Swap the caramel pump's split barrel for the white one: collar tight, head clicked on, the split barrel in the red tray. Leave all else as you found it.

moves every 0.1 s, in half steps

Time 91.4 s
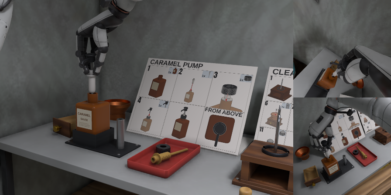C513 R455541520495600501416495554007t521550676i534579678m509579678r486561579l469559572e428482422

R498512498
R498514498
R498512498
R500508498
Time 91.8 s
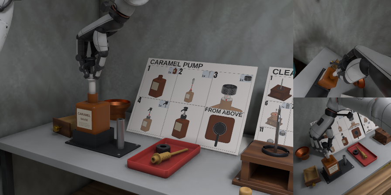C513 R454544520495600501416495554007t521550676i534579678m509579677r486561579l469559572e428482422

R498502498
hold
hold
R500516498
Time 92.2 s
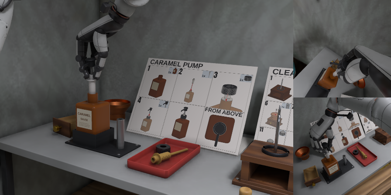C513 R454545520495600501416495554007t521550676i534579678m509579677r486561579l469559572e428482422

R500534498
R498540498
R498534498t502513497
R499528496t503515495i498492497
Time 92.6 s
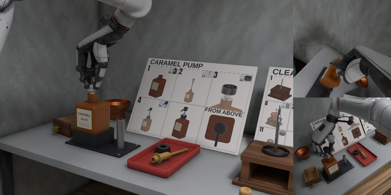C513 R454553520495600501416496554007t521550677i534579678m509579678r486561579l469559572e428482422

R498518498
R498508498t503516495i498491497m499492497
R498502498t503517495
hold
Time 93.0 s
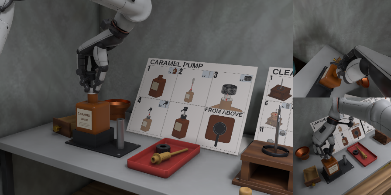C513 R454555520495600501416495554006t521551676i534578678m508579678r486561579l469559572e429482422

Rt503512497i498494498m500495498
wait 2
Rt501506499i500496499m500497499
Rt500501500i501500500m499500500
Rt500499500i500501500m500501500
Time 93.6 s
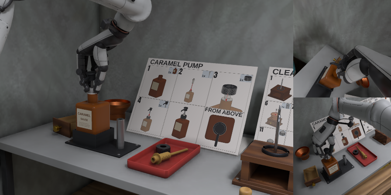C513 R454555520495600501416495554009t520549677i534579678m508580678r486561579l469559572e429482422

Ri499502500m500502500
Rt500498500i499502500m500502500
Ri500503500m500503500
R500498498t501492499i500510500m500511500r500498505l501498504
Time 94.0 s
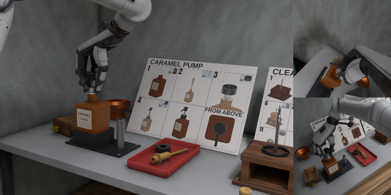C513 R454555520495600501416495554013t520547677i533582678m508582678r486561579l469559572e429482422

Rt501488500i500514500m501516500l500498505
Rt501489500i500513500m501513500r500498509l501497505
Rt500495500r500498507l501499506
Rr500500505l501499505
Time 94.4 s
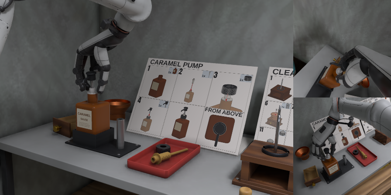C513 R454555520495600501416495554041t521535677i533597678m509598678r486558590l470556581e429482422

Rr500500503l500500505
Rr500500503
hold
Rr500499502
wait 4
R498496498
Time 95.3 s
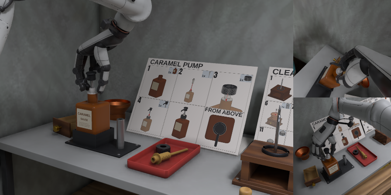C513 R454555520495600501416495554041t521535677i533598678m509598678r486557594l469556584e429482422

R499490496502500498500
R497478493507498495500
R494470490512494492500
R494466490512494492500
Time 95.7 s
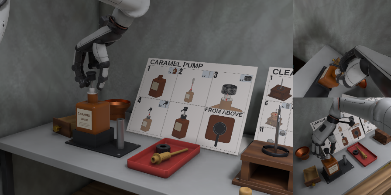C513 R454551519498600506415495552041t521535677i533598678m509598678r486557594l469556584e426481419

R494470492512494492500
R495470493512494492500
R495476493507496495500
R497488493502498498500
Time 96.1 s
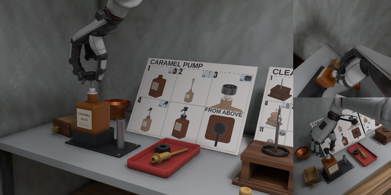C513 R453545518503599514413496549041t521535677i533598678m509598678r486557594l469556584e423479414

hold
R500500498
Rt500506500i500494500m500494500
Rt500511500i500489500m500489500
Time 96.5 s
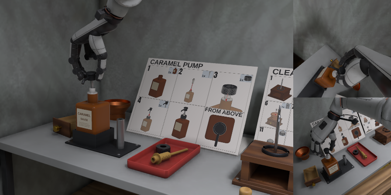C513 R453545518503599514412496548038t521537677i533596678m509597678r486557594l469556584e423479414

Rt500512500i500488500m500488500
Rt501505499i500497499m500497499r500500499
Rt501512496i499495498m500495497r500500496l501501497
Rt502520493i499493497m499491495l501501496
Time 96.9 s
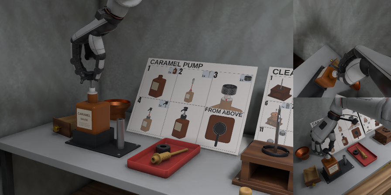C513 R453545518503599514412496548020t522546676i533587677m509589678r486557592l470556583e423479414

Ri499491497r500500496
Rt500513496i499493498m500492497r500500496l501501497
Rr500500496l501501497
Rr500501496l500501497
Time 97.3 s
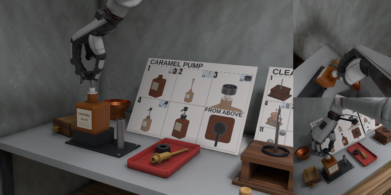C513 R453545518503599514412496548019t522547676i534586677m509588677r486557588l470557579e423479414

Rr500501496l500501497
R503488497
R507470495r499501496l500501497
R523466487498506502500
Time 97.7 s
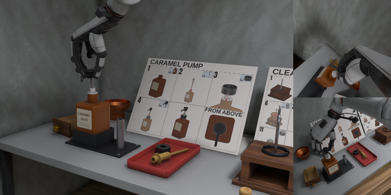C513 R454544518503599514412496548019t522547676i534586677m509588677r486558583l470558575e423479414

R549480474493512503500r499501497l500501497
R571496465489516504500t500516496i499493498m499491497r500502498
R581500459488518506500t501518494i498491497m499490496
R581508461489518504500t501521493i498490497m499489495r500502499
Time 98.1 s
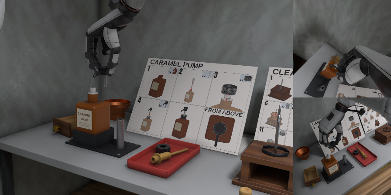C513 R465540512502600508417497556018t521547676i534586677m509588677r486559580l469560572e428480415

R572520463489516502500
R549540474491510502500m500488496
R523560487
R507566495
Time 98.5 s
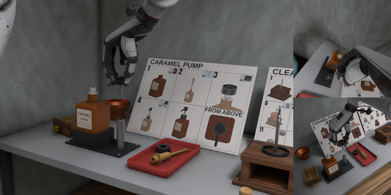C513 R478547505499600502423498564018t521547676i533586677m509588677r486561579l469560572e433482417

R498548498498500498500t501519494i499491497m499489496
R498528498t501521493i499490497m499488495
R498512498
R498502500t501519494i498491497m500489495
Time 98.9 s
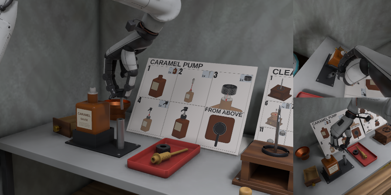C513 R479556505499600501423499564018t521547676i534586677m509588678r486561579l469560572e433482417

Rt500514496i498494498m500492497
hold
hold
R497510497502500502500
